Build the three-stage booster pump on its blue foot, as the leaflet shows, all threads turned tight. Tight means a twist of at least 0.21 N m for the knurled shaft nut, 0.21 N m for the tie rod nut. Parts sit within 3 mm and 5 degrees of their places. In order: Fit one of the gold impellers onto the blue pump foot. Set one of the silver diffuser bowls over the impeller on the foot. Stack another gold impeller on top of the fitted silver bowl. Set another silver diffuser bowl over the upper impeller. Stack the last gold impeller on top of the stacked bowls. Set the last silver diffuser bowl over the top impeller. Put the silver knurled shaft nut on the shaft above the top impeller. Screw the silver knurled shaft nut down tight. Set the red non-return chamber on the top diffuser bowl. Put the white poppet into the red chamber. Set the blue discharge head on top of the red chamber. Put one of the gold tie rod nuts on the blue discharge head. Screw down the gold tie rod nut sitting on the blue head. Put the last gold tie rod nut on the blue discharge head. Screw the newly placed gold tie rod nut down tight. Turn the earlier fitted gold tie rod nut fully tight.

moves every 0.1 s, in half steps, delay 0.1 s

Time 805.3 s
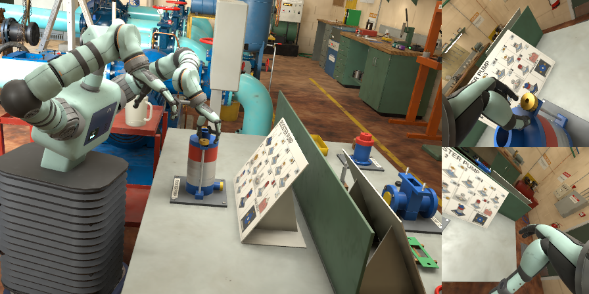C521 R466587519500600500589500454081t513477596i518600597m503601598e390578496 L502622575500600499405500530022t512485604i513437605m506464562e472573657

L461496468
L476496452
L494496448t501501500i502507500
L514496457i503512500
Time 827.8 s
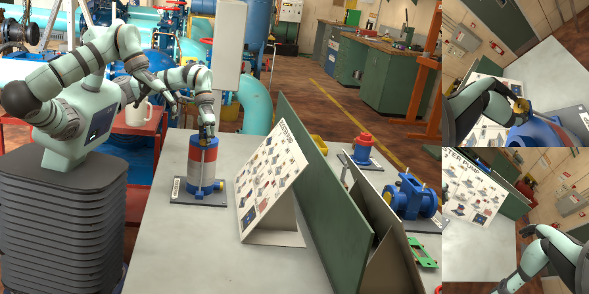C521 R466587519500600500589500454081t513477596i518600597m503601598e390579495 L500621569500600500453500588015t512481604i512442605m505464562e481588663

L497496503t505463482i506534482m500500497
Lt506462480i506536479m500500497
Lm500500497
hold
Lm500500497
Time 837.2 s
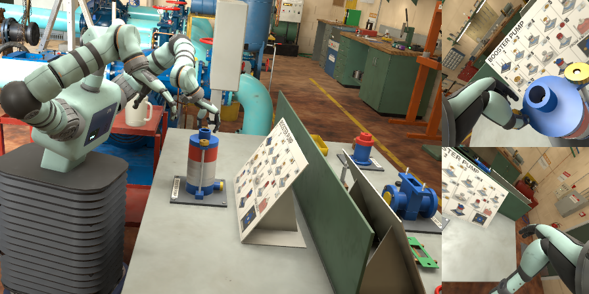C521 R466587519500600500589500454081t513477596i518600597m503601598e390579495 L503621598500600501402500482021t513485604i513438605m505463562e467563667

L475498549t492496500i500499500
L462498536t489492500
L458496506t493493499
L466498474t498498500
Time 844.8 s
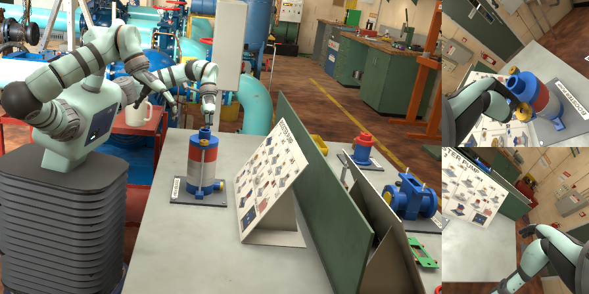C521 R466587519500600500589500454081t513477596i518600597m503601598e390579496 L500621599501600499472501596000t508454594i514453605m506461551e481590694

L495472509t502503502i499515494m500502502
L498470504t503483491i502532481m500502503
L498478501t504477489i503529481
L497488500500500500500t505480490i502519486m500501502
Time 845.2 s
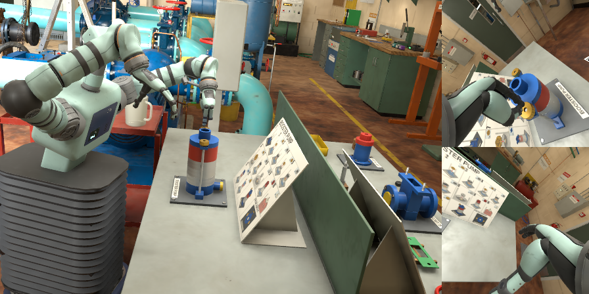C521 R466586520500600500589500454081t513477596i518600597m503601598e390579496 L499616600501600499472501596000t511463599i518462603m506462552e480588694

L498494501t503514507i498487508m500501509
Lt503513508
Lt503512507i498487508
Lt504513505
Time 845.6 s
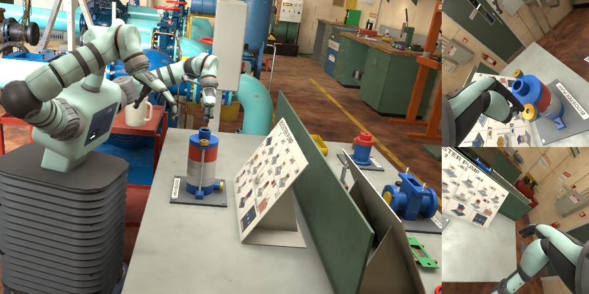C521 R466587519500600500589500454081t513477596i518600597m503601598e390579495 L500615600500600500472501596000t508459599i516467601m506464559e480587693

R497496503
L499498498t504509503
Li500493503
Lt503507503
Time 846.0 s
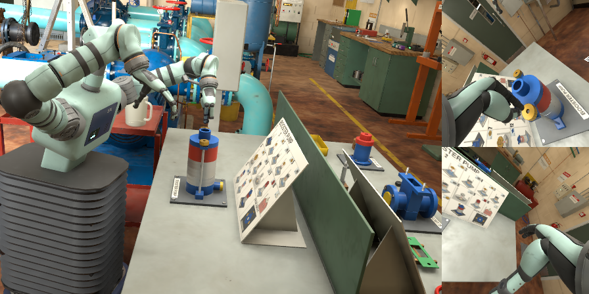C521 R466587519500600500589500454081t513477596i518600597m503601598e389579495 L500615600501600500472501596000t508463601i516464603m506463562e480587693

L497496503t503504502
hold
Lt501502500i499495501
Lt501508500i498488500
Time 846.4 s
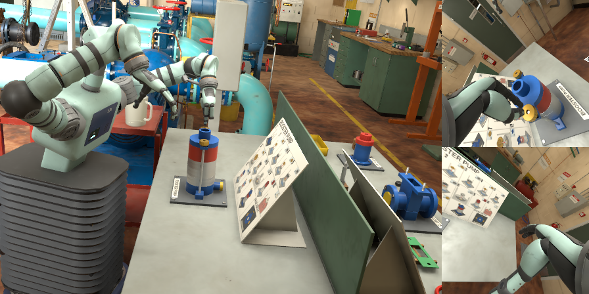C521 R466587519500600500589500454081t513477596i518600597m503601598e389579495 L499615600501600500472501596000t510469604i516457606m506463562e480587693

Lt501513500i498483500
Lt501517501i498481500
Li499485500
Lt501508501i499492500
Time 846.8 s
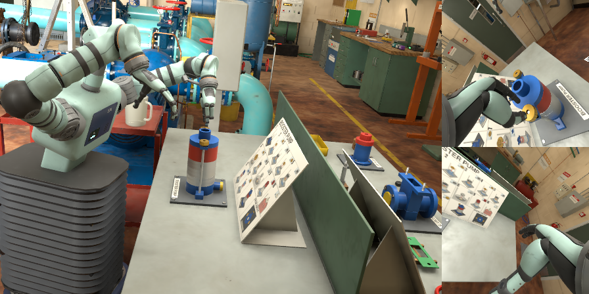C521 R466587519500600500589500454081t513477596i518600597m503601598e389579495 L499615600501600500472501596014t511480604i514442606m506463562e480587693

Lt501503500
hold
hold
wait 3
L497510505
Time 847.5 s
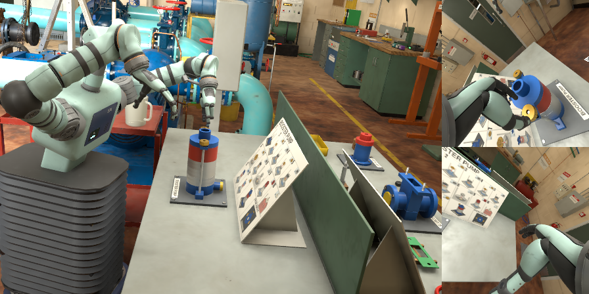C521 R466587519500600500589500454081t513477596i518600597m503601598e389579495 L499615600501600500472501596025t512487604i513434606m506463562e480587693

L496524508
L498528510
L499524508501496502500
L498512507501476502500
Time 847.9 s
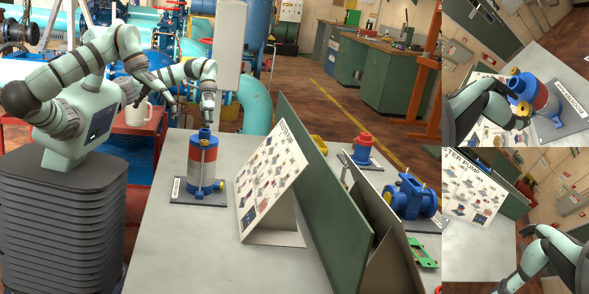C521 R466587519500600500589500454081t513477596i518600597m503601598e389579495 L499620601501600500472501596025t512487604i513434606m506463562e480589694

L498502504500454500500
L497496503499446498500
L496496501500450500500
L498496501500468500500
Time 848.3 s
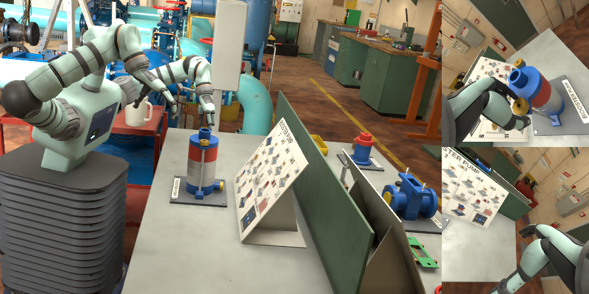C521 R466587519500600500589500454081t513477596i518600597m503601598e389579495 L499622601500600500450500587025t512487604i513434606m506463562e478585695

hold
hold
hold
Lt500497500i500504499
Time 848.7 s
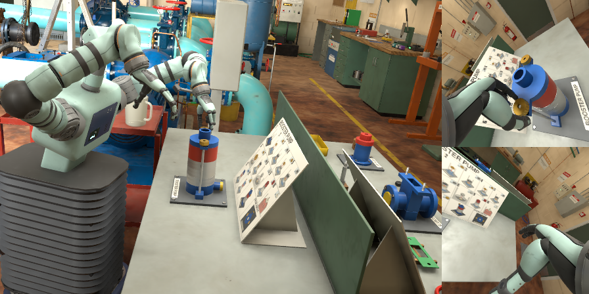C521 R466587519500600500589500454081t513477596i518600597m503601598e390579495 L499622601500600500434500575025t512487604i513434606m506463562e477582693

Lt500494500i500506499
hold
Lt500495500i500504500
Lt500496500i500504500
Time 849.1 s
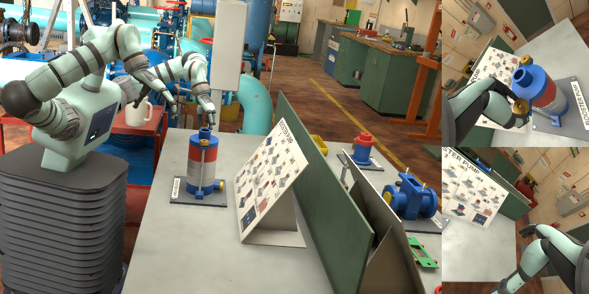C521 R466587519500600500589500454081t513477596i518600597m503601598e389579495 L499622601500600500434500575018t512482604i513439605m506463562e477582693

Lt500501500
Li500504500
Lt501494499i501506499
Lt501482495i502516495m500500498
Lt502479494i503519494m500500497
Lt502479494
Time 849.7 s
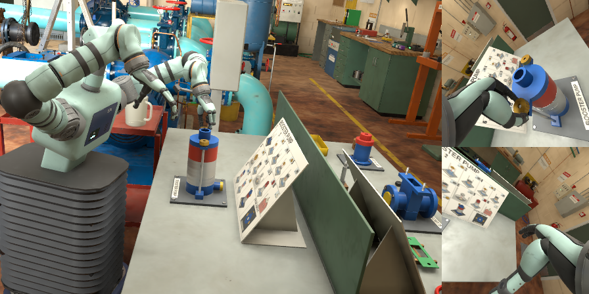C521 R466587519500600500589500454081t513477596i518600597m503601598e390579495 L499622601500600500434500575014t512480604i513443605m506463561e477582693

Li503519493m500500497
Lt503479494i503520493m500500497
Li503521492
Lt503478493i503522492m500500497
L496496501500502500500t504472489i504527488
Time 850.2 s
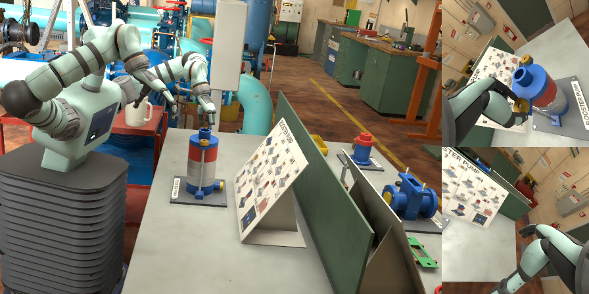C521 R466587519500600500589500454081t513477596i518600597m503601598e389579495 L500622601500600500434500575013t512479604i514444605m506463557e477582693

L494496499500514500500t505468486i505531485m500500498
L496496501500526500500t505466485i506532484m500500498
L497496500500530500500t505463482i507535481
L494496499500530500500t505462480i508537478m500499498
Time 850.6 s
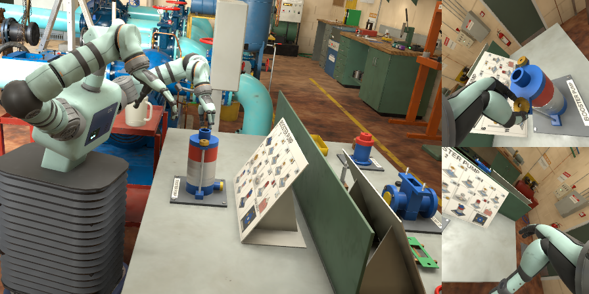C521 R466587519500600500589500454081t513477596i518600597m503601598e389579495 L500622602500600500444500583012t513478604i512444605m506463554e478584694

L493496498500532500500
L492496496500532500500
L492496496498532501500
L489496496498530501500
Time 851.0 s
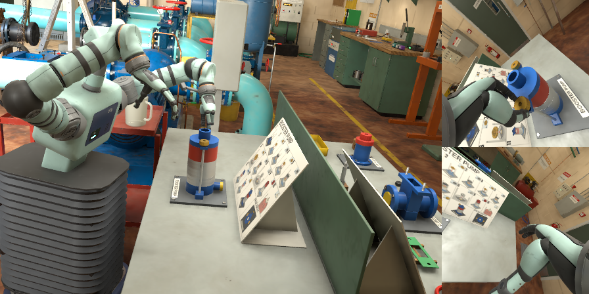C521 R467587520500600500589500454081t513477596i518600597m503601598e389579495 L500622602500600500465500593011t518477604i512444605m506462553e480588695

L489496496500520500500t498463481i508537479
hold
hold
hold
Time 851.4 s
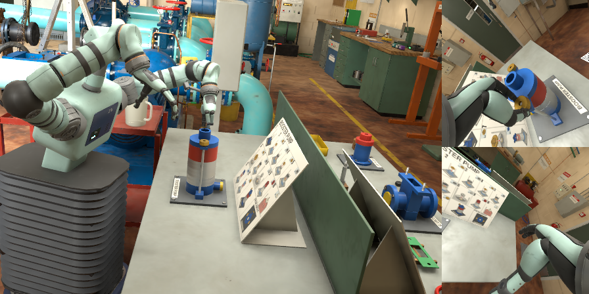C521 R467587519500600500589500454081t513477596i518600597m503601598e389579495 L500622602500600500474500597011t519477604i512444605m506462553e481591695

Lt496463481i508537478
hold
hold
L486496496500518500500t495463481
L486496496500532500500
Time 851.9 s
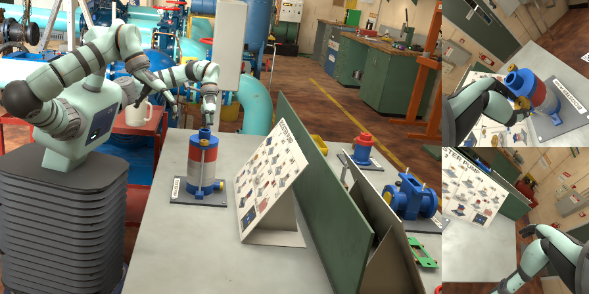C521 R467587519500600500589500454081t513477596i518600597m503601598e389579495 L500622602500600500474500597011t518477604i512444605m506462553e481591695

L489496496498536501500
L487496497498536501500
L487496497500524500500
hold
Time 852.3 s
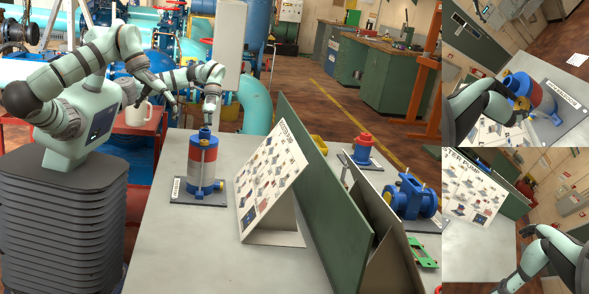C521 R467587519500600500589500454081t513477596i518600597m503601598e389579495 L500622601500600500497500600011t516477604i512443605m506462553e483595693

hold
Lt497463481i507538478
hold
hold
L496496501500500500500
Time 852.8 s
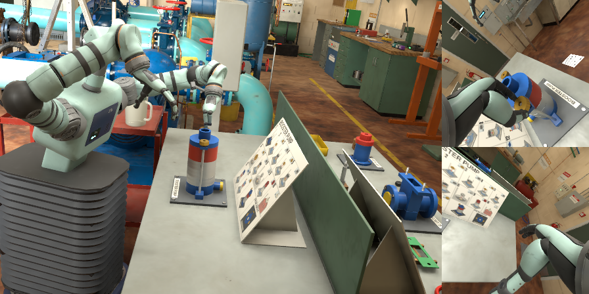C521 R467587519500600500589500454081t513477596i518600597m503601598e389579495 L500622601500600500500500600011t516477604i512444605m506462553e483595693

hold
Lt508466482i507536479
Lt509489494i506531481
Lt508490496i507531480
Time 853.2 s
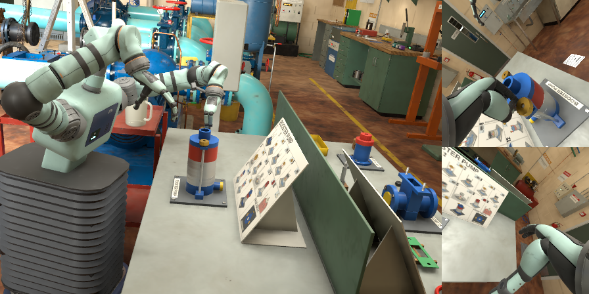C521 R467587518500600501589500454081t513477596i518600597m503601598e389579495 L501622599500600500500500600000t508450593i514453603m506462552e483595692

hold
Lt508490494
Li507533478
Lt506496497i506527485m500501501
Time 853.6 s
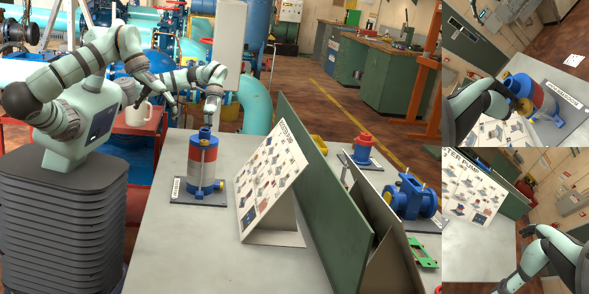C521 R467587518500600500589500454081t513477596i518600597m503601598e389579495 L501622599500600500500500600000t508450594i513451604m506461553e483595692

Lt503514505i503508497m500501502
Lt500532509i500488502m500501505
Lt500535508i500484502m500502508
Lt502539509i499484501
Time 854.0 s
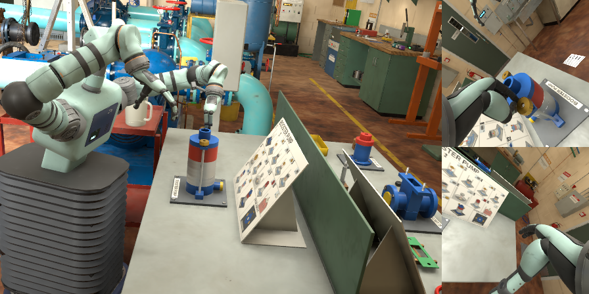C521 R467587519500600500589500454081t513477596i518600597m503601598e389579496 L501621600501600500500500600000t505456595i514445605m506462556e483595693

Lt507541508
Lt510538506i499497500m500500502
Lt510519503i499502499
Lt504496501
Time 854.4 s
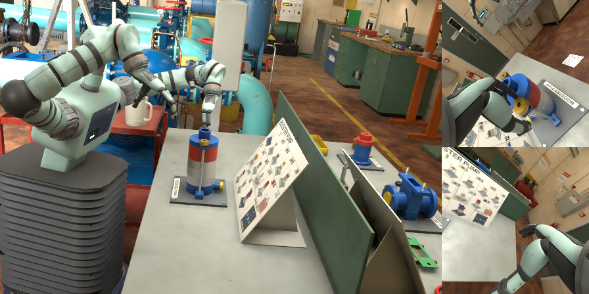C521 R466587520500600500589500454081t513477596i518600597m503601598e390579496 L500622602500600500500500600036t512497604i513433606m506464562e483595693

Lt500487500
Lt498488500
hold
Lt499497500
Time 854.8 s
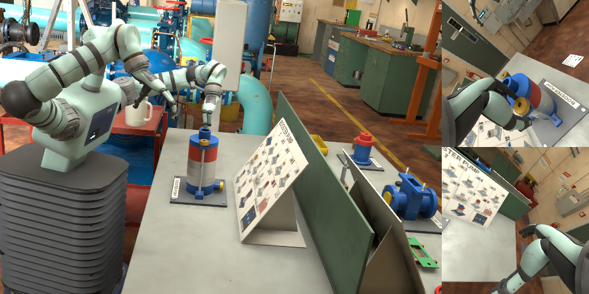C521 R466587519500600500589500454081t513477596i518600597m503601598e389579495 L500622601500600500500500600027t514489605i512435605m506464562e483595693

hold
hold
L500498503500504500500
hold
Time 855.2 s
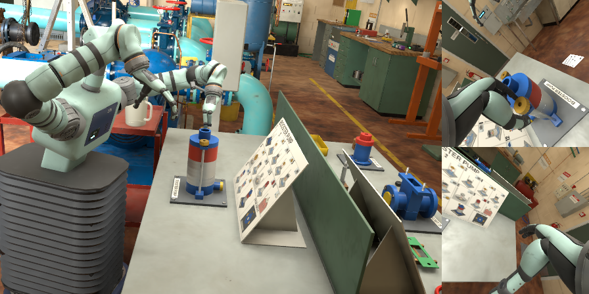C521 R466587519500600500589500454081t513477596i518600597m503601598e390579495 L500622601500600500500500600024t513486605i512435605m506463562e483596692

hold
L491474502
L488450505
L489430515
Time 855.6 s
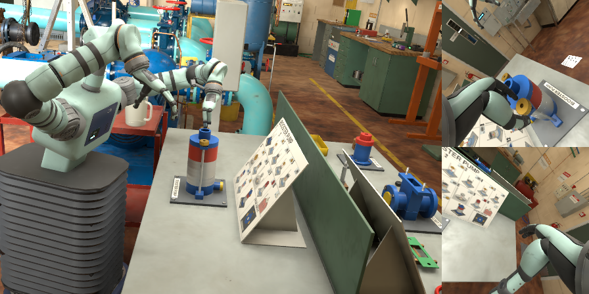C521 R466587519500600500589500454081t513477596i518600597m503601598e389579495 L500618601500600500502500600024t513486605i512435605m506463562e483595692

L487416526
L486416537
L484426544
L485446538
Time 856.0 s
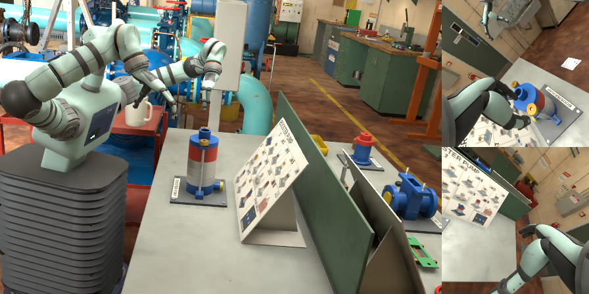C521 R466587519500600500589500454081t513477596i518600597m503601598e389579495 L497601607500600500502500600024t513486605i512435605m506463562e480587694

L488464530501500502500
L496482517
hold
L498498501
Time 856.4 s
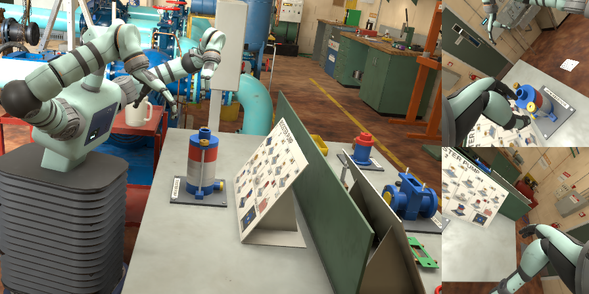C521 R466587519500600500589500454081t513477596i518600597m503601598e389579495 L495595612500600500502500600024t513486605i512435605m506463562e477583697

hold
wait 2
L496498501
L496496501
L497496503
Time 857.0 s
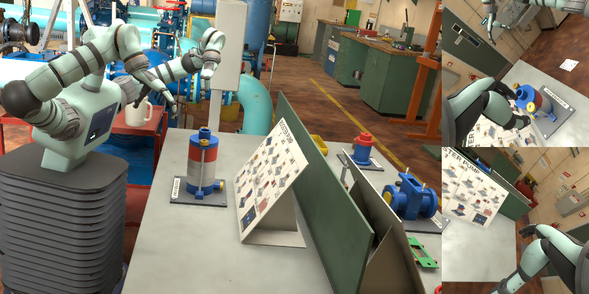C521 R466587519500600500589500454081t513477596i518600597m503601598e389579495 L495595612500600500502500600024t513486605i512435605m506463562e477583697

hold
hold
hold
hold
